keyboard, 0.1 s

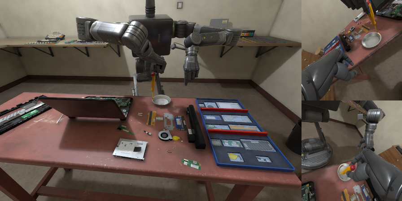R 7 250 598, -5 99 12, 77 -4 63, 8, tips 15 30 124, 16 60 126, 7 45 63, -10 43 56, -22 41 51. L 190 321 687, 0 100 0, 18 0 98, 9, tips 15 -30 125, 15 -64 126, 6 -43 75, -10 -40 66, -21 -39 60. Base. Camera 399, -1 54 84, 100 2 0

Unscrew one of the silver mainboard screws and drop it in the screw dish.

R> a3 s1 x8
